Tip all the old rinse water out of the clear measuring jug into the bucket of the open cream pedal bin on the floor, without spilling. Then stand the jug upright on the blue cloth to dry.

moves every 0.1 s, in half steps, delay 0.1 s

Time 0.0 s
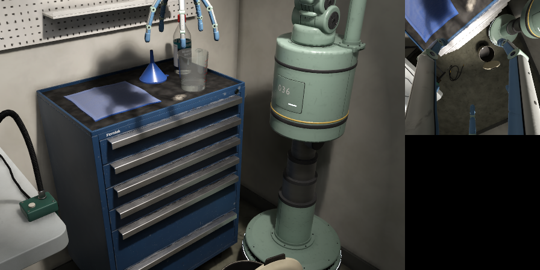C528 R482576543500600500565500424182t500400692i595469692m559581692r441581692l405469692e526495569

hold
Ri504499499l496499499
Ri515495493l485495493
Ri527491486l473491486
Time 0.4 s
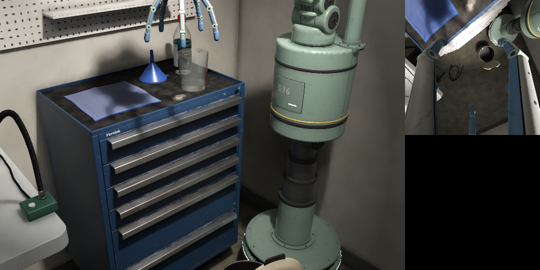C528 R482576543500600500565500424182t500400692i598468691m559581692r441581692l402468691e526495569

Ri530490483l470490483
Ri526492483l474492483
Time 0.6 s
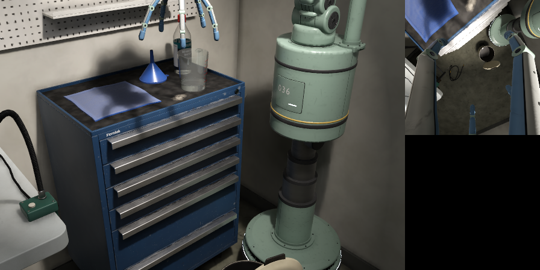C528 R482576543500600500565500424182t500400691i617462681m559581692r441581692l383462681e526495569

R500500500i516495487l484495487
hold
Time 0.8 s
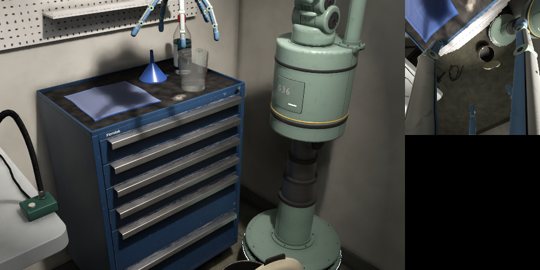C528 R482576543500600500565500424182t500400691i633457670m559581692r441581692l367457670e526495569

hold
R500500502
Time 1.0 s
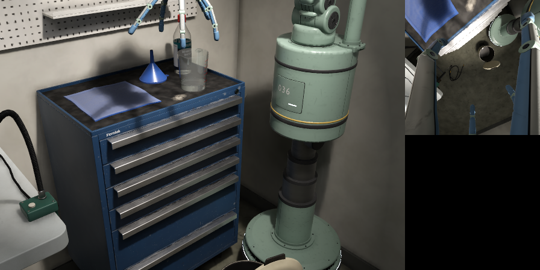C528 R482576543500600500565500424182t500400692i638455666m559581692r441581692l362455666e526495569

R500502508500506498500t500506500m497495500r503495500
R499504520500514498500t500512500m493491500r507491500
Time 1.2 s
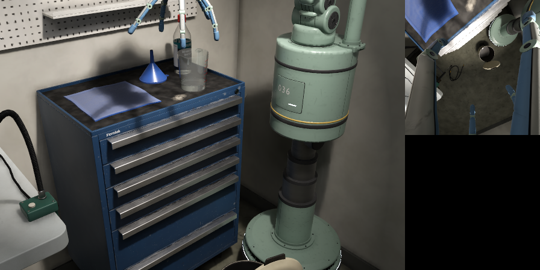C528 R482576543500600500565500424182t500400692i638455665m559581692r441581692l362455665e526494570

R496510538500526496500t500511500m493491500r507491500
R497514556500538494500t500502501i499500501m498498501r502498501l501500501
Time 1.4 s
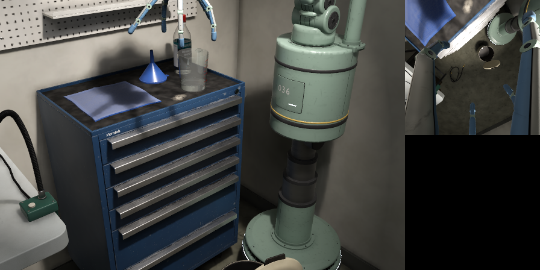C528 R482577546501600500559499420168t500410692i638455665m553573692r447573692l362455665e525494571

R496520576501554490500t500515503i494502505m491488503r509488503l506502505
R497524594499564488500t500499499i501500500m499498499r501498499l499500500
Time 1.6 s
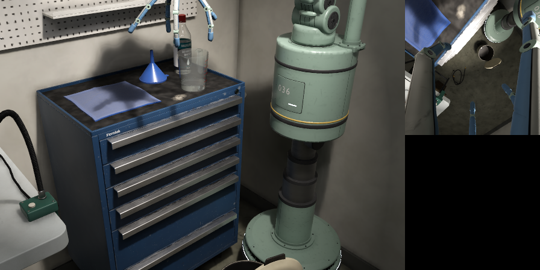C528 R482579552503600500546498411165t500411692i638455666m552572692r448572692l362455666e524494575

R498526604499570488500t500499498m500500498r500500498
R498524606501572488500t500504500i501500499m498497500r502497500l499500499
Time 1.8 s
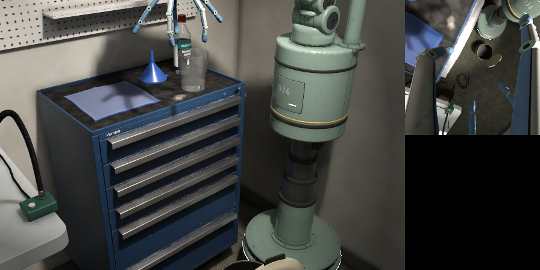C528 R482581562508600497523496403153t500416693i636456667m548566693r452566693l364456667e522494583

R500526606501572488500t500501500i501500499m501502500r499502500l499500499
R500528606499572490500t500498499
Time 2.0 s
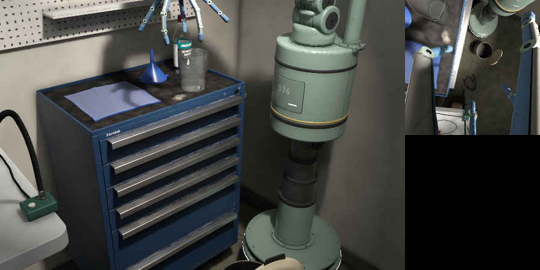C528 R483584573511599495496495400150t500419693i637456667m548566693r452566693l363456667e521494592

R504528608499572490500m503504499r497504499
R506526606499572490500
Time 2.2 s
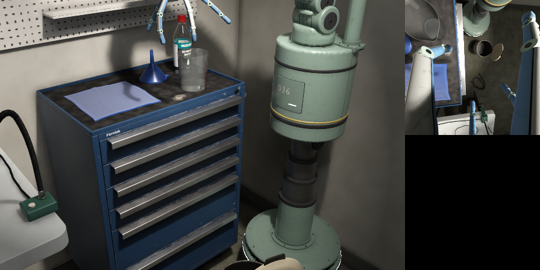C528 R483587584513599490469495405158t500415692i638455665m550569692r450569692l362455665e520494603

R504524606498572492500
R508526607498572492500
